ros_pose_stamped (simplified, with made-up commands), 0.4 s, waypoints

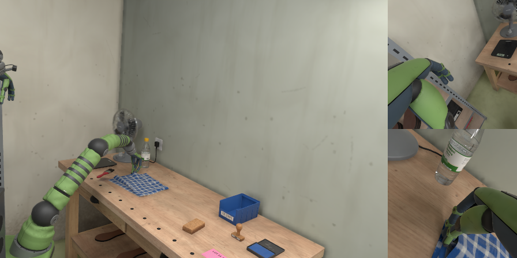R 665 -658 22, -4 6 -100, 60 -80 -8, 0, tips 15 28 147, 22 38 142, 5 40 143. L 361 20 508, 0 0 -100, -100 0 0, 118, tips 15 27 141, 23 -110 144, 6 -110 144. Camera -1447 -579 816, 95 -21 -21, -19 -98 10
right_pose: {position: {x: 0.6652, y: -0.6579, z: 0.0219}, orientation: {x: -0.948, y: -0.316, z: 0.011, w: 0.036}}
right_gripper: {position: 0.0000}
right_thumb: {thumb_x: 0.0148, thumb_y: 0.0284, thumb_z: 0.1467}
right_index: {index_x: 0.0222, index_y: 0.0379, index_z: 0.1423}
right_middle: {middle_x: 0.0055, middle_y: 0.0404, middle_z: 0.1435}
left_pose: {position: {x: 0.3612, y: 0.0195, z: 0.5081}, orientation: {x: 0.707, y: -0.707, z: -0.001, w: 0.000}}
left_gripper: {position: 0.1181}
left_thumb: {thumb_x: 0.0151, thumb_y: 0.0275, thumb_z: 0.1409}
left_index: {index_x: 0.0231, index_y: -0.1102, index_z: 0.1438}
left_middle: {middle_x: 0.0061, middle_y: -0.1103, middle_z: 0.1437}

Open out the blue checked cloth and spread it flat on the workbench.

right_pose: {position: {x: 0.6734, y: -0.6693, z: 0.0211}, orientation: {x: -0.957, y: -0.288, z: 0.010, w: 0.034}}
right_thumb: {thumb_x: 0.0158, thumb_y: 0.0384, thumb_z: 0.1465}
right_index: {index_x: 0.0211, index_y: 0.0339, index_z: 0.1401}
right_middle: {middle_x: 0.0061, middle_y: 0.0372, middle_z: 0.1412}
left_pose: {position: {x: 0.3610, y: 0.0197, z: 0.5081}, orientation: {x: 0.708, y: -0.707, z: -0.001, w: 0.000}}
